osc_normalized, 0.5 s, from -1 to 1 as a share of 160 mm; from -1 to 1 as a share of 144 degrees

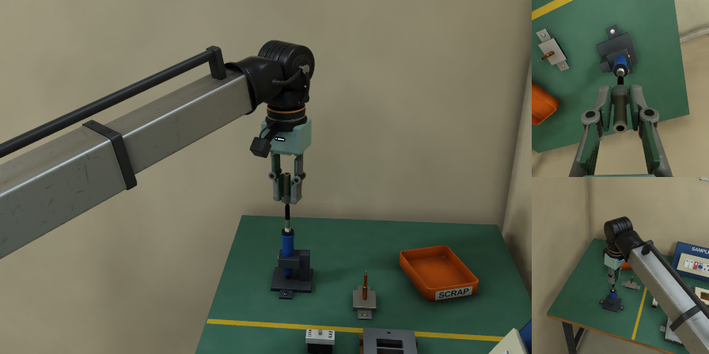R 692 -546 988, 0 0 -100, 32 95 0, 19. Camera -247 -640 1459, 90 13 -42, 13 -99 -3

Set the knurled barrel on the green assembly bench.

[0.001, -0.001, 0.099, 0.000, 0.000, 0.000, 1.00]
